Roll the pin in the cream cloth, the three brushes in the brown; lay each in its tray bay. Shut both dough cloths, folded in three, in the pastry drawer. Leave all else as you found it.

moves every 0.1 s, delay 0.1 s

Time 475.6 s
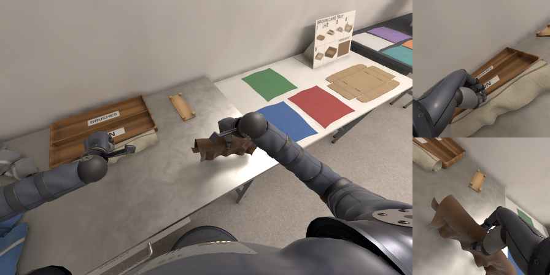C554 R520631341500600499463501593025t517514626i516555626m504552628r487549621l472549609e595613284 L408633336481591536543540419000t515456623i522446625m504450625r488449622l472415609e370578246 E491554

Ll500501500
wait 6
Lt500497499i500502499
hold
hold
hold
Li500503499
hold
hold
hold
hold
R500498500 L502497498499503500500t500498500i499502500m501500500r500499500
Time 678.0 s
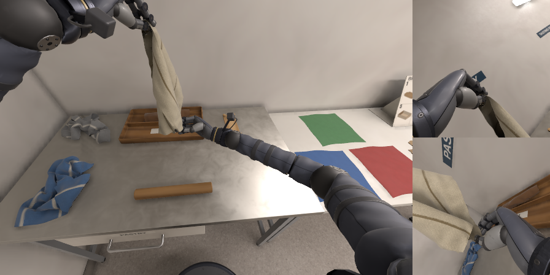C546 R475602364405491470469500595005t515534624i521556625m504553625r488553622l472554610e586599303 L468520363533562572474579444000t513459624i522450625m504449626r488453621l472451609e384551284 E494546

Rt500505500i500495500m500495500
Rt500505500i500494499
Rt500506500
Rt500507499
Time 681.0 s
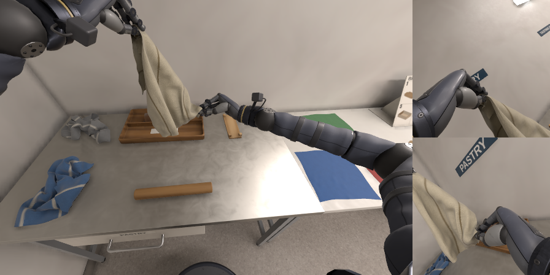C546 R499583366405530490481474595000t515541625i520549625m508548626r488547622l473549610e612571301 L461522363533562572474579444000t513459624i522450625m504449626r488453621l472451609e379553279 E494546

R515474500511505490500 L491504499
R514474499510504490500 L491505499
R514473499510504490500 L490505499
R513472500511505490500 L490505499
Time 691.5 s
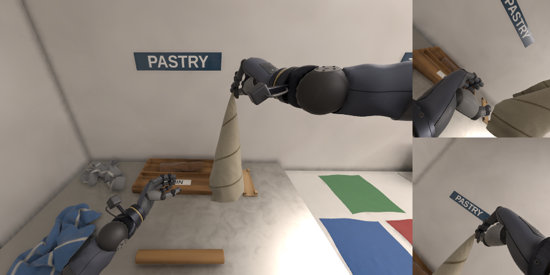C529 R523524363468562571475422557000t515540625i520549625m508548626r488547622l473549610e611507269 L474604356591500541541500409050t515485624i521421625m504421625r487420622l472418610e402628248 E500529

hold
hold
hold
hold
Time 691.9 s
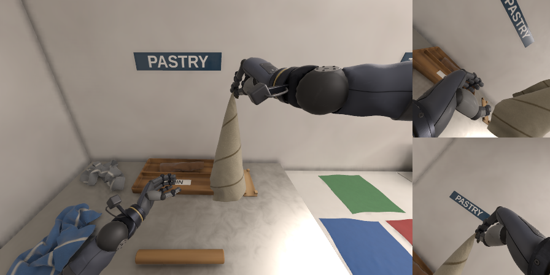C529 R523524363468562571475422557000t515540625i520549625m508548626r488547622l473549610e611507269 L474604356591500541541500409050t515485624i521421625m504421625r487420622l472418610e402628248 E500529

hold
hold
hold
hold
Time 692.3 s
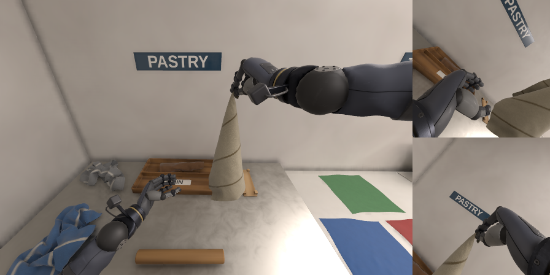C529 R523524363468562571475422557000t515540625i520549625m508548626r488547622l473549610e611507269 L474604356591500541541500409050t515485624i521421625m504421625r487420622l472418610e402628248 E500529

hold
hold
hold
hold
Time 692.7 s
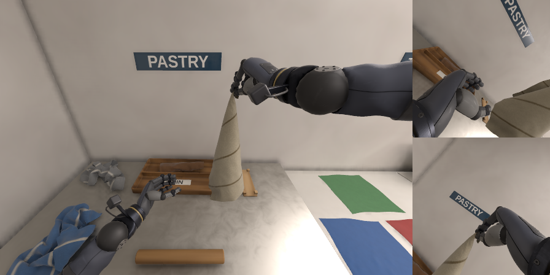C529 R523524363468562571475422557000t515540625i520549625m508548626r488547622l473549610e611507269 L474604356591500541541500409050t515485624i521421625m504421625r487420622l472418610e402628248 E500529

hold
hold
hold
hold
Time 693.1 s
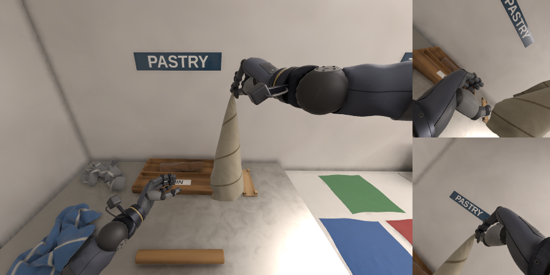C529 R523524363468562571475422557000t515540625i520549625m508548626r488547622l473549610e611507269 L474604356591500541541500409050t515485624i521421625m504421625r487420622l472418610e402628248 E500529

hold
hold
hold
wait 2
R500500499501497500500
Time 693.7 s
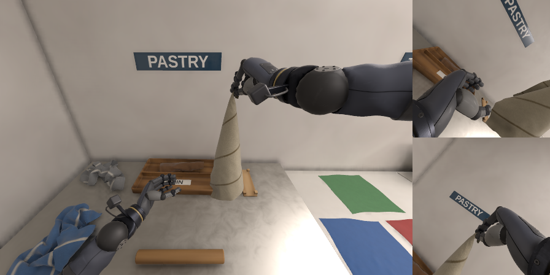C529 R523524363468562571475422557000t515540625i520549625m508548626r488547622l473549610e611507269 L474604356591500541541500409050t515485624i521421625m504421625r487420622l472418610e402628248 E500529

R501500499501493500500
R502499498500489500500
R501499497500487500500
R501500497500486500500
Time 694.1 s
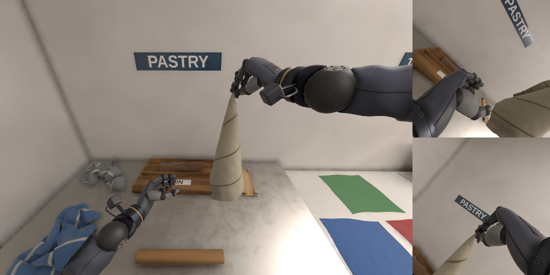C529 R523523362459562567468421553000t515540625i520549625m508548626r488547622l473549610e614510269 L474604356591500541541500409050t515485624i521421625m504421625r487420622l472418610e402628248 E500529

R501500497500485500500
R500500497500485500500
R500501498500485500500
R501500498500485500500
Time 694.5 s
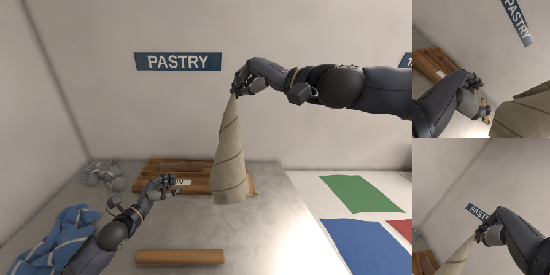C529 R522524360445562557457421544000t515540625i520549625m508549626r488547622l473549610e618515269 L474604356591500541541500409050t515485624i521421625m504421625r487420622l472418610e402628248 E500529

R501500497500485500500
R500500497500485500500
R500500497500485500500
R500500497500485500500
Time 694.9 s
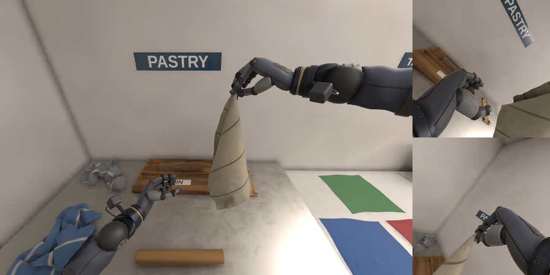C529 R522524359434562543448421533000t515540625i520549625m508548626r488547622l473549610e618517271 L474604356591500541541500409050t515485624i521421625m504421625r487420622l472418610e402628248 E500529

R500500498500486500500
R500500498500486500500
R499500497500485500500
R499500497500485500500
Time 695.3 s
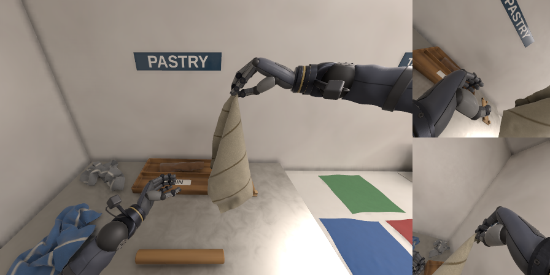C529 R522524357426562528442421521000t515540625i520549625m508548626r488547622l473549610e616519275 L474604356591500541541500409050t515485624i521421625m504421625r487420622l472418610e402628248 E500529

R499499498500485500500
R500500498500485500500
R499500498499485500500
R499500498499485500500
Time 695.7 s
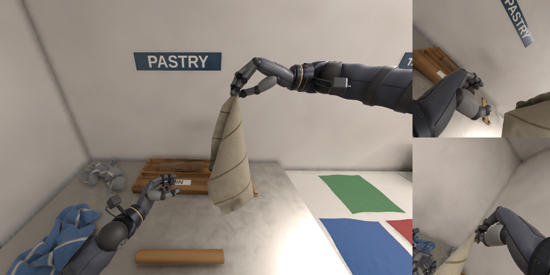C529 R521524355422562510439421507000t515540625i520549625m508548626r488547622l473549610e612520282 L474604356591500541541500409050t515485624i521421625m504421625r487420622l472418610e402628248 E500529

R499500498500486500500
R499500497500486500500
R498500497500485500500
R498500498500485500500
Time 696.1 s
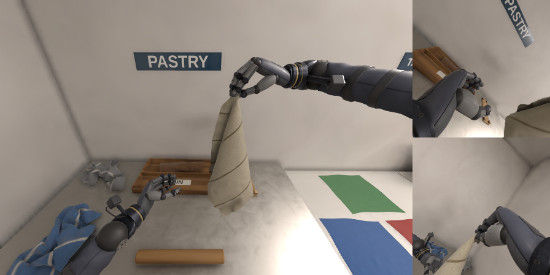C529 R521524354422562492439421494000t515540625i520549625m508548626r488547622l473549610e605522290 L474604356591500541541500409050t515485624i521421625m504421625r487420622l472418610e402628248 E500529

R498500498500485500500
R498500498500485500500
R498500498500486500500
R499500498500488500500
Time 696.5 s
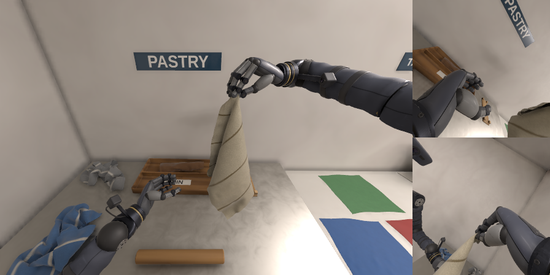C529 R520523352425562475442421480000t515540625i520549625m508548626r488547622l473549610e595525298 L474604356591500541541500409050t515485624i521421625m504421625r487420622l472418610e402628248 E500529

R499500498500491500500
hold
R500499499
R501499499
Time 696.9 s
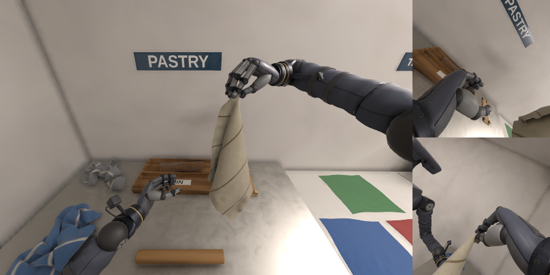C529 R520524351428562468444421474000t515540625i520549625m508548626r488547622l473549610e588527303 L474604356591500541541499409050t515485624i521421625m504421625r487420622l472418610e402628248 E500529

hold
hold
L500500500
hold
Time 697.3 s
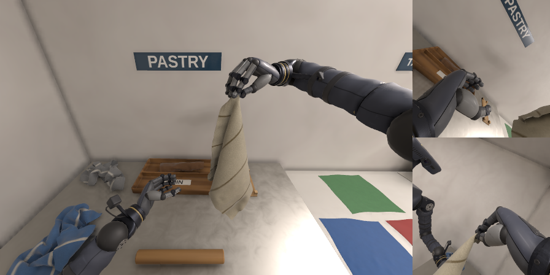C529 R520524351428562468444421474000t515540625i520549625m508548626r488547622l473549610e587527303 L474604356591500541541500409050t515485624i521421625m504421625r487420622l472418610e402628248 E500529

hold
hold
hold
hold
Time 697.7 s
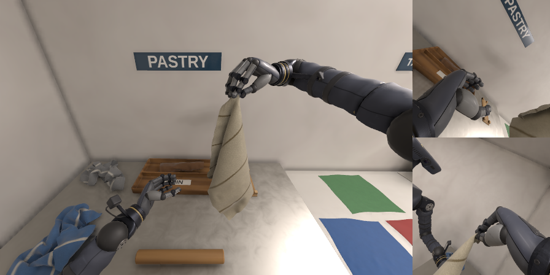C529 R520523351428562468444421474000t515540625i520549625m508548626r488547622l473549610e587527303 L474604356591500541541500409050t515485624i521421625m504421625r487420622l472418610e402628248 E500529

hold
hold
hold
L505496499500503500500t500498500i500502500m500502500r500503500l501501500
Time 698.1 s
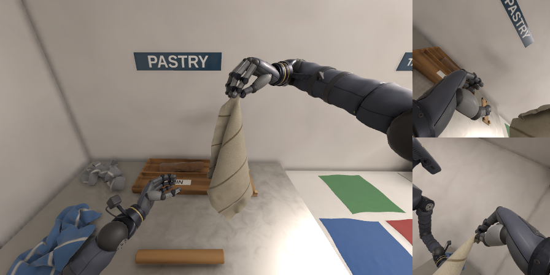C529 R520523351428562468444421474000t515540625i520549625m508548626r488547622l473549610e588527303 L474604356591500541541500409050t515485624i521421625m504421625r487420622l472418610e402628248 E500529

L509492499500507500500t500489500i500511500m500511500r500511500l501509500
L513488499500511500500i500512500m500511500r500511500l500510500
L517486498500513500500t500493500i500503500m500501500r500504500l500506499
L519485498500514500500t499500500i500502500m500502500r500502500l500500499
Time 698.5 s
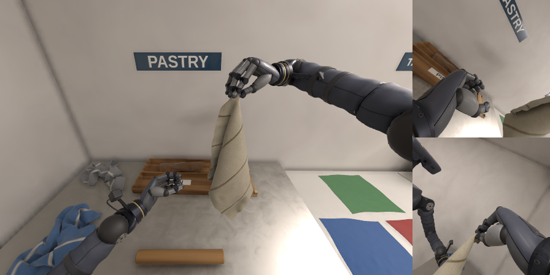C529 R520523351428562468444421474000t515540625i520549625m508548626r488547622l473549610e588527303 L479600355595500530530500405030t516476624i521431625m504430625r487430622l472427610e396622253 E500529

L520484497500515500500t500501500m500501500r500502500l500503500
L519484497500515500500t501489498i500508499m500505499
L518485498500514501500t500498500i500502500m500503500
L515488499500511501500t500493499i500504500m500502500
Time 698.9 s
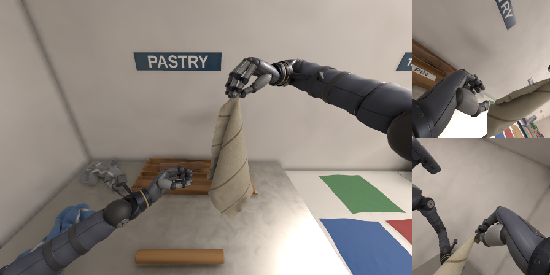C529 R520523351428562468444421474000t515540625i520549625m508548626r488547622l473549610e587527303 L488593353600499508508500400023t516471623i521434625m504432625r487432622l472430609e387605268 E500529

L510491499500508500500t501486496i500508498m500505499
L504495499t499502501i500499500m500500501
Lm500499501
hold
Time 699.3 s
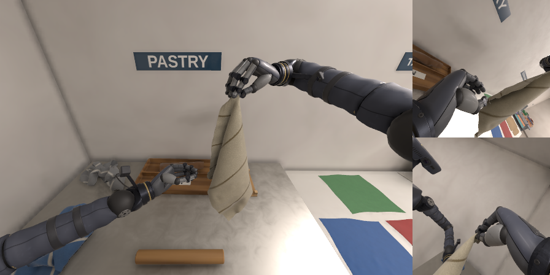C529 R520524351428562468444421474000t515540625i520549625m508548626r488547622l473549610e587527303 L491590353600499499499499400016t516466623i521437624m504434625r487432622l472430609e383590277 E500529

Lm500499500
hold
hold
hold
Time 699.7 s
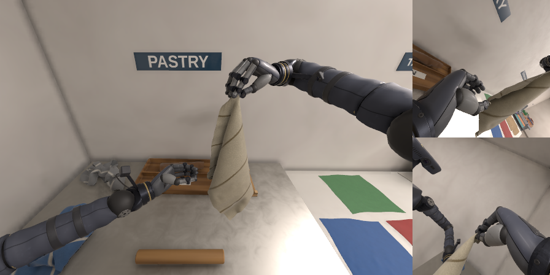C529 R520523351428562468444421474000t515540625i520549625m508548626r488547622l473549610e588527303 L492590353600500499499500400025t514473625i521433625m504433626r487432622l472430609e383590277 E500529

hold
hold
hold
hold
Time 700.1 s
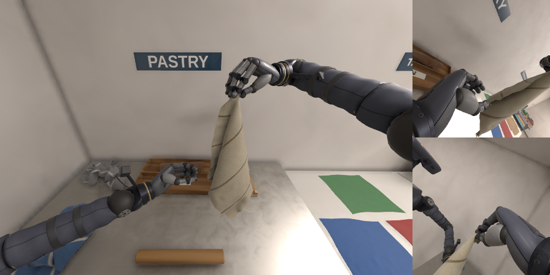C529 R520523351428562468444421474000t515540625i520549625m508548626r488547622l473549610e588527303 L492590353600500499499500400025t514473625i521433625m504433626r487432622l472430609e383590277 E500529

hold
L501500500
L503499499
L506499499
L511499498
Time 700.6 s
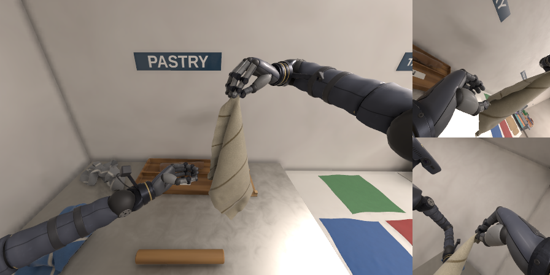C529 R520523351428562468444421474000t515540625i520549625m508548626r488547622l473549610e588527303 L492590353600500499499500400025t514473625i521433625m504433626r487432622l472430609e384591277 E500529

L514498498
L515498498
L515498498
L515498498501500501500
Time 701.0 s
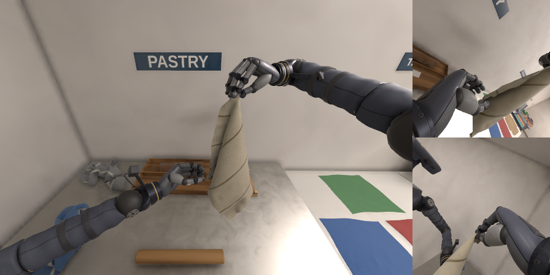C529 R520523351428562468444421474000t515540625i520549625m508548626r488547622l473549610e587527303 L499589352600500499499500400025t514473625i521433625m504433626r487432622l472430609e388597278 E500529

L514499498
L511499499
L508499499e507506502
Le503502501
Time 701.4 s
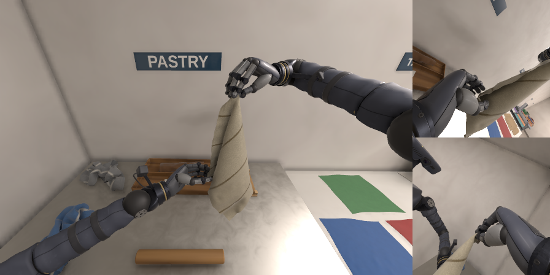C529 R520523351428562468444421474000t515540625i520549625m508548626r488547622l473549610e587527303 L504589351600500499499501400025t514473625i521433625m504433626r487432622l472430609e393603279 E500529

hold
hold
hold
Lt501496500i500502500m500504500r500503500l500504500
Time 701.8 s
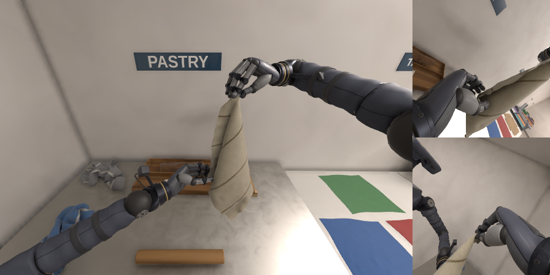C529 R520524351428562468444421474000t515540625i520549625m508548626r488547622l473549610e588527303 L505589351600500499499500400025t514473625i521433625m504433626r487432622l472430609e394604279 E500529

Lt501494500i500504500m500506500r500505500l500505500
Lr500505500l500506500
Lt500495500i500504500m500506500r500505500l500506500
Lt500495500i500504500m500506500r500505500l500506500
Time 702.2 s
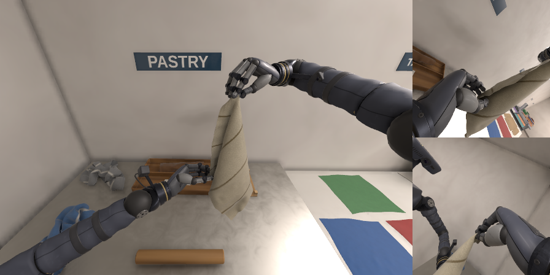C529 R520524351428562468444421474000t515540625i520549625m508548626r488547622l473549610e587527303 L505589351600500499499500400015t515468625i521437625m504438626r487437622l472436609e394604279 E500529

Lt500495500i500504500m500506500r500505500l500506500
Lt500495499i500504500m500506499r500505500l500506500
Lt500495499i500505500m500506499r500505500l500506500
Lt500496500i500505500m500505500r500505500l501506500
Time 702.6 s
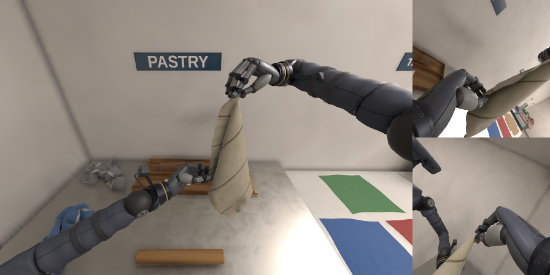C529 R520524351428562468444421474000t515540625i520549625m508548626r488547622l473549610e588527303 L505589351600500499499500400003t515462624i521442625m504446625r487443622l472444610e394604279 E500529

Li500505500m500504500r500506500l501506500
Lt500497500i500505500m500505500r500506500
Lt500494500i500506500r500506500
Li500507499
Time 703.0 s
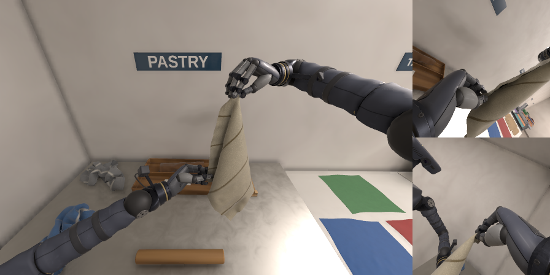C529 R520524351428562468444421474000t515540625i520549625m508548626r488547622l473549610e588527303 L505589351600500499499500400000t516461625i521446626m504450626r487450622l473450610e394604279 E500529

Lt499495499i500505499m500502499l500501500
Lt500486494i499510496m500506497
Lt501474489i498515494m501509496
Lt503466483i498519491m501510494
